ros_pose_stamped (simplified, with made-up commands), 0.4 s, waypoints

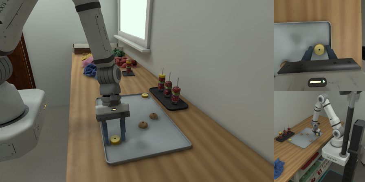R 422 -137 20, 0 -38 -93, -100 -2 1, 48. Base. Camera 334 -575 412, 31 85 -42, 94 -33 4
pose: {position: {x: 0.4215, y: -0.1366, z: 0.0204}, orientation: {x: 0.703, y: -0.685, z: 0.134, w: 0.137}}
gripper: {position: 0.0481}
base: {forward: 0.0000, left: 0.0000, turn_left: 0.000}

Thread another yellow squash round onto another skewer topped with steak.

pose: {position: {x: 0.4215, y: -0.1360, z: 0.0208}, orientation: {x: 0.703, y: -0.685, z: 0.134, w: 0.137}}
gripper: {position: 0.0341}
base: {forward: 0.0005, left: 0.0000, turn_left: 0.000}
